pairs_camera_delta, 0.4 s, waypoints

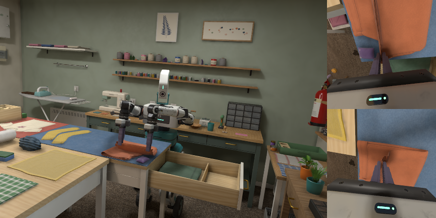R -289 231 1556, -13 99 3, 32 1 95, 9. L -97 260 1491, -12 99 4, 32 0 95, 8. Base. Camera 724, 8 -98 -17

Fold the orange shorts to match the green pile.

R: position x=-5 y=+17 z=-6 rotation rx=-0.2 ry=+0.0 rz=+0.0 grip=-4 | L: position x=-4 y=+17 z=-5 rotation rx=-0.5 ry=+0.0 rz=-0.2 grip=-4 | base forward=+0 left=+0 turn_left=+0.0
